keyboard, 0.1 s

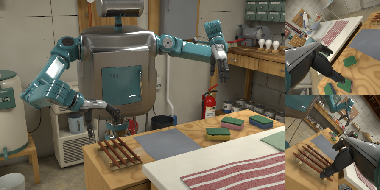R -142 426 983, 26 96 13, 85 -29 44, 93, tips 15 -8 124, 21 100 125, 4 101 125. L 323 308 1247, 0 100 0, -20 0 98, 93, tips 15 7 124, 21 -100 125, 4 -102 125. Base. Camera 560, 0 30 95, 100 1 0

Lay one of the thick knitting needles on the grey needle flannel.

R> x21 thumb 0 6 0 index 0 -4 0 middle 0 -4 0 L> a8 f8 s6 e4 x21 thumb 0 -7 0 index 0 4 0 middle 0 4 0
